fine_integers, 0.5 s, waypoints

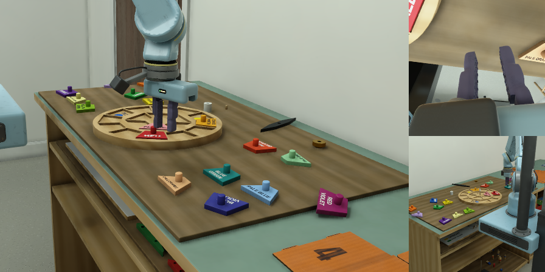R 393 -338 850, 0 0 -100, 38 -93 0, 25. Base. Camera -7 -1178 1126, 49 82 -31, 86 -50 4
39280,-33819,85012,-30823,-6012,-57,2451,0,0,0

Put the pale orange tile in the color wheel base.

37232,-42852,84671,-31069,4497,27,2451,0,0,0
